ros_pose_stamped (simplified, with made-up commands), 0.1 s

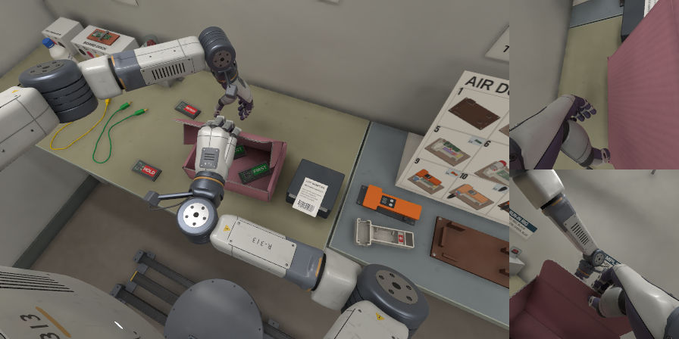R 492 48 259, 74 24 -63, 60 19 78, 0, tips 16 45 123, 21 59 125, 4 58 125, -12 55 122, -28 56 110. L 633 119 137, -29 40 -87, -61 62 49, 68, tips 15 -5 124, 21 -88 126, 4 -88 125, -13 -89 122, -27 -89 109. Base. Camera 229 -204 734, 39 26 -88, 43 -90 -7
right_pose: {position: {x: 0.4915, y: 0.0480, z: 0.2592}, orientation: {x: 0.532, y: 0.728, z: 0.349, w: 0.255}}
right_gripper: {position: 0.0000}
right_thumb: {thumb_x: 0.0156, thumb_y: 0.0455, thumb_z: 0.1229}
right_index: {index_x: 0.0212, index_y: 0.0593, index_z: 0.1254}
right_middle: {middle_x: 0.0044, middle_y: 0.0576, middle_z: 0.1246}
right_ring: {ring_x: -0.0124, ring_y: 0.0552, ring_z: 0.1220}
right_little: {little_x: -0.0277, little_y: 0.0559, little_z: 0.1095}
left_pose: {position: {x: 0.6329, y: 0.1188, z: 0.1372}, orientation: {x: 0.359, y: -0.898, z: -0.246, w: 0.064}}
left_gripper: {position: 0.0683}
left_thumb: {thumb_x: 0.0155, thumb_y: -0.0051, thumb_z: 0.1241}
left_index: {index_x: 0.0207, index_y: -0.0885, index_z: 0.1256}
left_middle: {middle_x: 0.0036, middle_y: -0.0883, middle_z: 0.1249}
left_ring: {ring_x: -0.0127, ring_y: -0.0885, ring_z: 0.1216}
left_little: {little_x: -0.0271, little_y: -0.0893, little_z: 0.1092}
base: {forward: 0.0000, left: 0.0000, turn_left: 0.000}

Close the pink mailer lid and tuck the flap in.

right_pose: {position: {x: 0.4909, y: 0.0476, z: 0.2589}, orientation: {x: 0.517, y: 0.704, z: 0.389, w: 0.293}}
right_thumb: {thumb_x: 0.0163, thumb_y: 0.0594, thumb_z: 0.1170}
right_index: {index_x: 0.0204, index_y: 0.0483, index_z: 0.1214}
right_middle: {middle_x: 0.0038, middle_y: 0.0542, middle_z: 0.1229}
right_ring: {ring_x: -0.0126, ring_y: 0.0516, ring_z: 0.1205}
right_little: {little_x: -0.0276, little_y: 0.0556, little_z: 0.1094}
left_pose: {position: {x: 0.6391, y: 0.0972, z: 0.1221}, orientation: {x: 0.299, y: -0.906, z: -0.294, w: 0.058}}
left_gripper: {position: 0.0680}
left_thumb: {thumb_x: 0.0155, thumb_y: -0.0052, thumb_z: 0.1242}
left_index: {index_x: 0.0206, index_y: -0.0888, index_z: 0.1255}
left_ring: {ring_x: -0.0127, ring_y: -0.0887, ring_z: 0.1216}
left_little: {little_x: -0.0273, little_y: -0.0906, little_z: 0.1091}
base: {forward: 0.0000, left: -0.0002, turn_left: 0.000}
